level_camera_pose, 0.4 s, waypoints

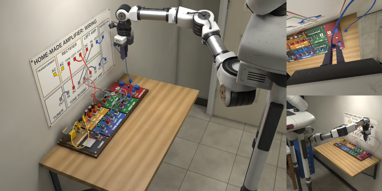R -117 734 1338, -7 100 4, 48 0 88, 13. Base. Camera 959, -2 59 81, 100 3 0
R471683585493600504548500588013 B500500500

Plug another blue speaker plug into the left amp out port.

R466687581478597500502500600000
